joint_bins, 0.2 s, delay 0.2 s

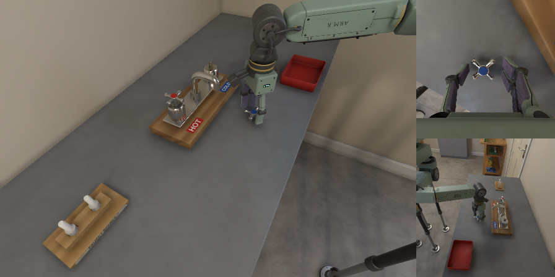R joints 81 103 -91 115 -79 83 -20, 638 -174 789, 0 0 -100, 80 -60 0, 67. Torso joints 573. Base. Camera 445 286 1243, 40 -50 -77, -80 -60 -3

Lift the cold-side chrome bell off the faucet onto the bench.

128 130 132 127 132 130 127 143 128 128 128 128
